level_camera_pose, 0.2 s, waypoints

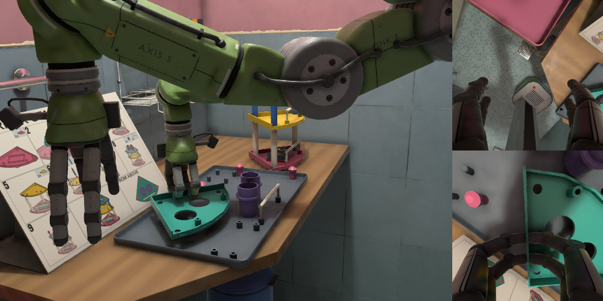R -114 369 936, 0 100 0, 37 0 -93, 0, tips 18 -7 129, 18 7 130, -18 7 130, -18 -7 130. L -183 213 516, 0 100 0, -10 0 99, 126, tips 18 74 147, 18 -74 147, -18 -74 147, -18 74 147. Base. Camera 409, -1 27 96, 100 4 0
R472592484500600500537500407000t500500500i500500500m500500500r500500500 L454553379500600500490500599126t500500500i500500500m500500500r500500500 B500500500

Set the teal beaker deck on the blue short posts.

R472587484500600500537500407000t500513491i500478483m500479484r500522484
